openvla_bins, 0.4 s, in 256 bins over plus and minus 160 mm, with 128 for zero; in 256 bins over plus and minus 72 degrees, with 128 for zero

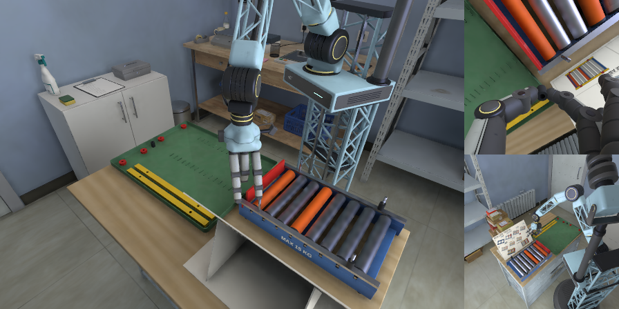R 27 56 811, 1 83 56, 17 55 -82, 10, tips 0 -17 175, 30 99 175, 0 16 177, -30 108 170. Base. Camera 715, 0 -80 -60

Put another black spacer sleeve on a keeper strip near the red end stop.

172 156 112 128 123 124 0 128 128 128 128 128 128 128 128 128 128 128 128 128 128 128
